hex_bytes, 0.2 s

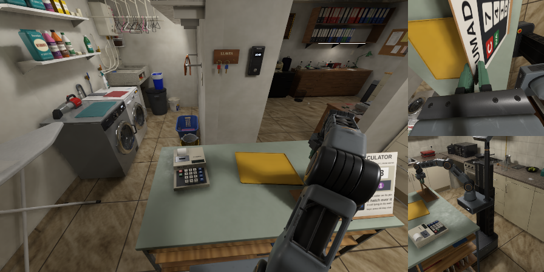R 497 442 463, 1 100 -2, 7 -2 -100, 12. Base. Camera 702, 0 57 82, 100 0 0

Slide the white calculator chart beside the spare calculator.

6FC7FC809800800800FF1800800800
